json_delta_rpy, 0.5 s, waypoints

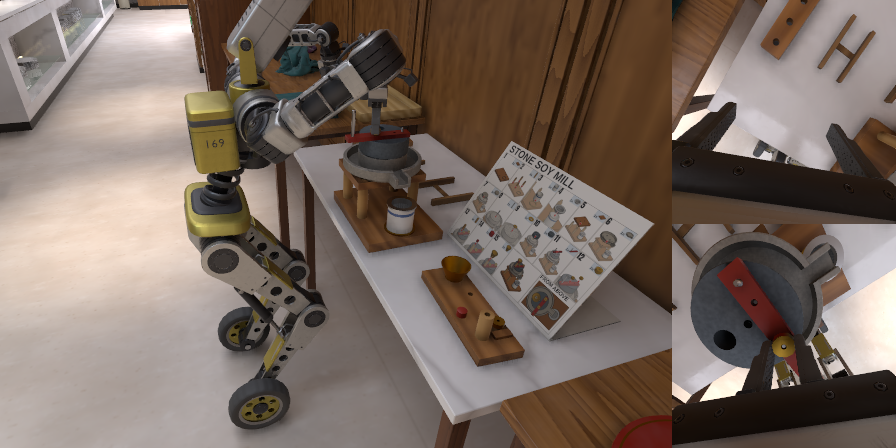R 348 -109 283, 0 1 -100, -38 -93 -1, 25. L 385 302 252, 24 9 -97, 34 -94 0, 110. Base. Camera -108 -1144 697, 27 80 -54, 95 -31 1

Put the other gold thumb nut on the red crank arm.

{"right": {"position": {"x": -0.3, "y": -0.7, "z": 8.2}, "rotation": {"roll": -0.4, "pitch": -0.2, "yaw": -0.5}, "grip": 0.40}, "left": {"position": {"x": 0.1, "y": -0.3, "z": 0.4}}, "base": {"forward": -0.1, "left": 0.1, "turn_left": 0.0}}
